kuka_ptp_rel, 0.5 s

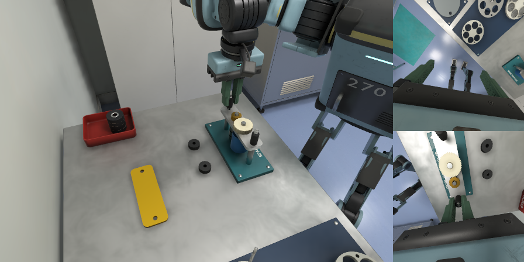R joints 141 66 -93 124 -74 98 0, 406 -296 113, 0 0 -100, 86 -50 0, 15. L joints 151 30 -96 95 -62 98 -115, 483 130 216, 0 0 -100, 0 -100 0, 110. Torso joints 364. Base. Camera 837 -53 491, -55 -44 -71, -63 77 1

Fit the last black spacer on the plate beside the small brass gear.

R: PTP_REL {A1 -0.71, A2 0.16, A3 -0.25, A4 0.41, A5 -0.81, A6 -0.66, A7 0.12}
R: GRIP(0.0)
